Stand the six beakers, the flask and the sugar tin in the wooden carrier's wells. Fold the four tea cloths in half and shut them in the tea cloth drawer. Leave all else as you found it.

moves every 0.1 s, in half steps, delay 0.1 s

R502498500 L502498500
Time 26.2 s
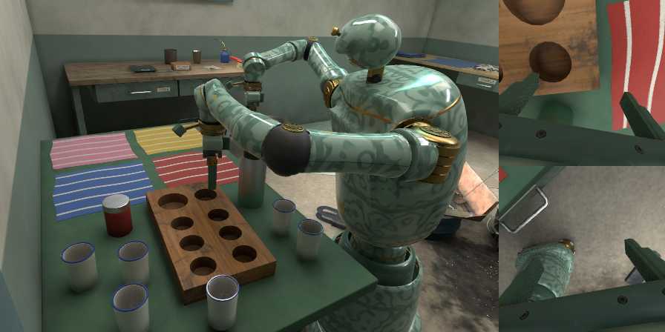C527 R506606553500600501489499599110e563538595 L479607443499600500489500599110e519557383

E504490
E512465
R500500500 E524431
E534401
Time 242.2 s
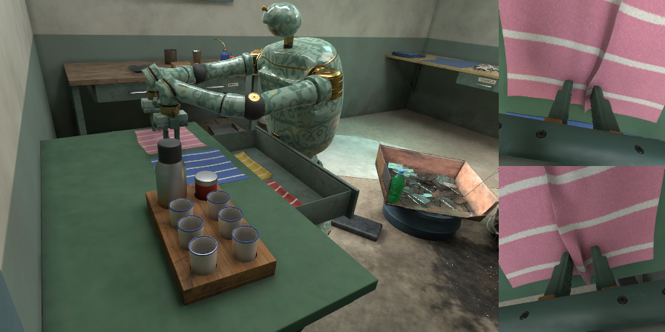C527 R411623566500600500412500453026e443577630 L435623522500600499587500550025e506578515

hold
R497506501500500500493 L502506501503500499494
hold
R497504501500500500493 L501508498500500500492
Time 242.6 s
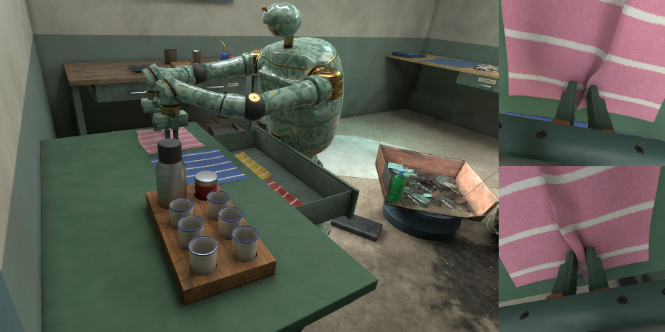C527 R411623566500600500412499453014e443577630 L435623522500600499587501549015e506578515

R499506502500500500493 L501506498500500500492
hold
hold
L501508498
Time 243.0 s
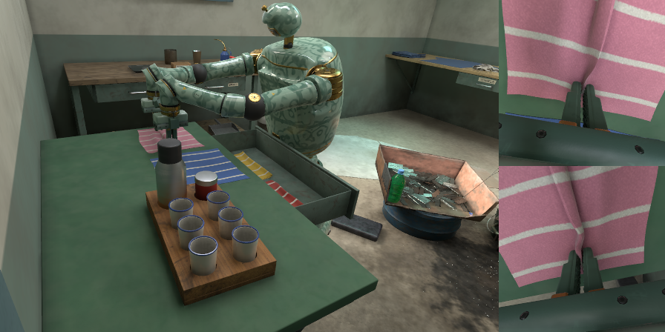C527 R411623566500600499412499453006e443577630 L435623522500600500587500549005e506578515

hold
L501506498
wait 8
L501508498
hold
L501506498
hold
hold
hold
hold
hold
hold
L501508498
hold
L501506498
hold
hold
hold
hold
hold
hold
L501508498
hold
L501506498
hold
hold
hold
hold
hold
hold
L501508498
hold
L501506498
hold
hold
hold
hold
hold
hold
hold
L501508498
hold
L501506498
hold
hold
R497504501 L501504498
R499500502 L501500498
R499492502 L501492498
R499484502 L501484498500500500495
R502476501 L502476501
R506476502500500500495 L504474501
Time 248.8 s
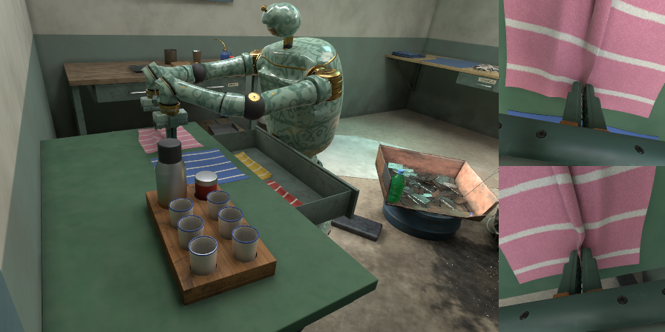C527 R411621566500600499412500453004e443576631 L435621522500600500587500549004e506577515

R509478505 L509478505
R514480509 L515482507
R520482511 L520482511
R523484512 L523484512
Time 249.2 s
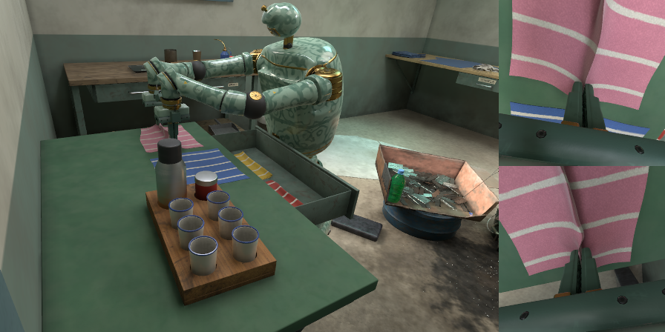C527 R413617567500600499412499453003e442574632 L437616523500600500587500549002e507576513

R521486513 L523486512
R520486511 L522488511
R514490509 L516490508
R511494506 L511494506
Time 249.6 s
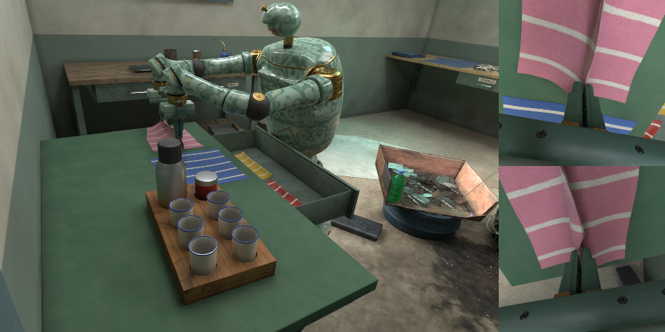C527 R417614569500600499412499453003e441573637 L441613526499600500587501549002e509575509

hold
hold
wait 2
R502496501 L502496501
R502486501e503482499 L501486503e501480503
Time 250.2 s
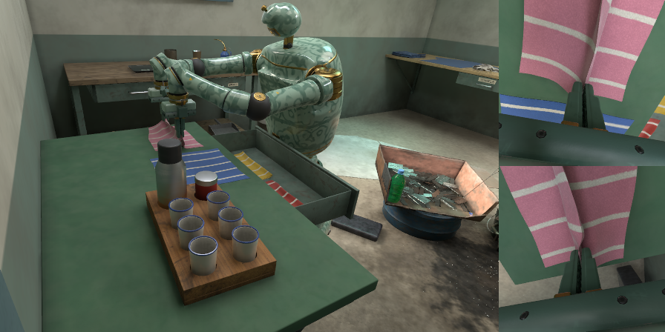C527 R418614570500600499412500453003e440572638 L442613526500600500587500549002e510575508

R502470501e508458501 L502470501e506456506
R504450501499500502500e515442499 L504450501e509436511
R503442503e518438497 L504442501499498502500e510432516
R502444501e519442494 L502444501e508438520
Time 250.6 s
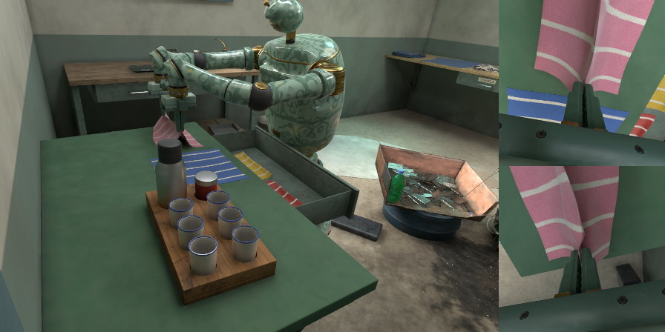C527 R418606570499600499412499453003e442565638 L442605526500600500587500549002e511567509

R500454500e520448492 L500452500e507448523
R502458501e520454492 L500458500e506452525
R502458501e520456492 L500458500e506454527
R500464500e521460488 L501464503e505458529
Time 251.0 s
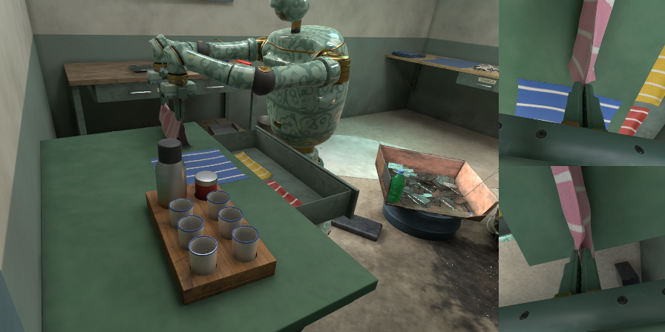C527 R418596570500600499412499453003e446553636 L442595526500600500587500550002e512555514

R500476500e521470488 L500476500e503468530
R500494500501500498500e513488492 L500494500e498488518
hold
hold
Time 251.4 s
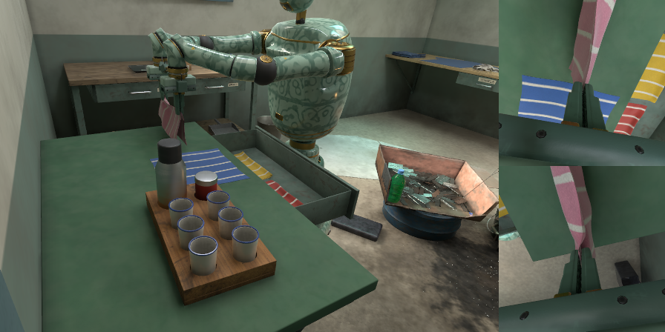C527 R418592570500600500412500453003e450547634 L442591526500600500587500550002e513548519

L499494497500500500500
hold
hold
hold
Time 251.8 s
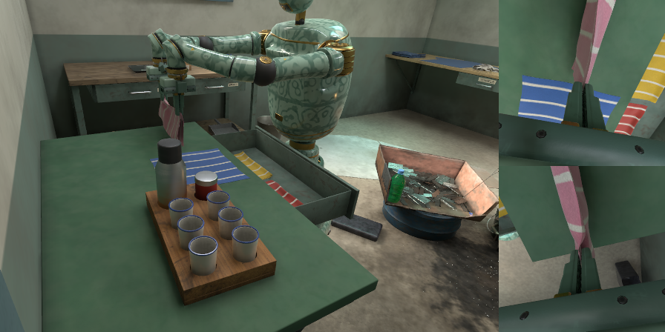C527 R418592570500600500412500453003e450547634 L442592526500600500587500550002e513549519

hold
hold
hold
hold
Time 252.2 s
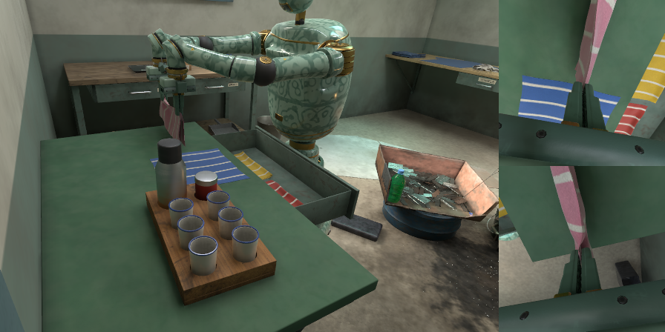C527 R418592570500600500412500453003e450547634 L442592526500600500587500550002e513549519

hold
hold
hold
hold
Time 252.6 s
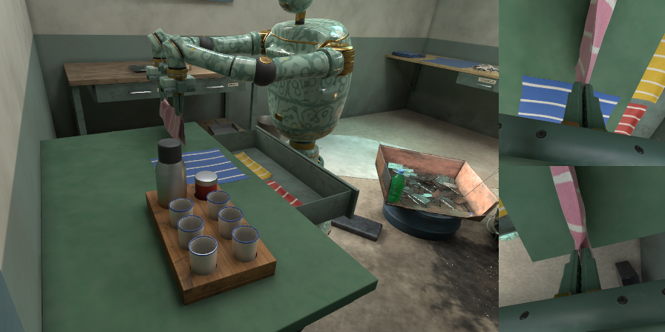C527 R418592570500600500412500453003e450547634 L442592526500600500587500550002e513549519

hold
hold
hold
hold
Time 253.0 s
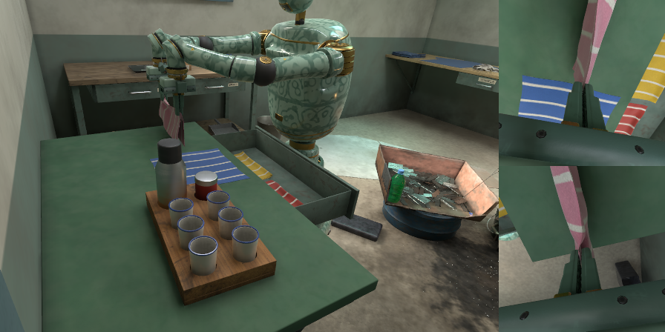C527 R418592570500600500412500453003e450547634 L442592526500600500587500550002e513549519

hold
hold
hold
hold
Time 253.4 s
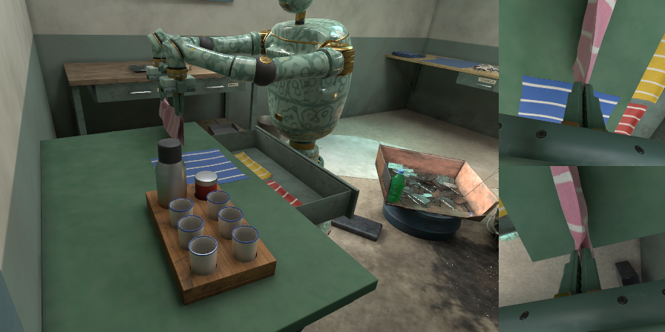C527 R418592570500600500412500453003e450547634 L442592526500600500587500550002e513549519

hold
hold
hold
hold
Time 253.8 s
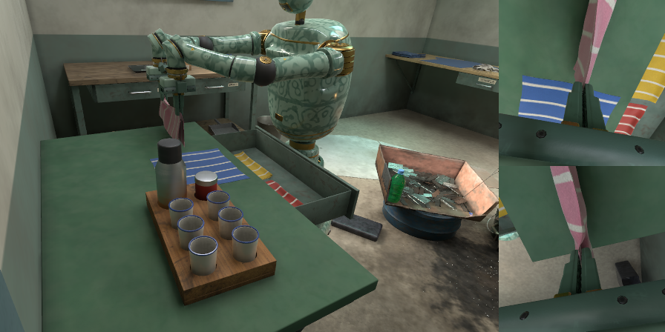C527 R418592570500600500412500453003e450547634 L442592526500600500587500550002e513549519

hold
R505500504 L507500504
R513504506 L512504508
R523508512500498500500 L523510512
R530512516 L532514517501502498500
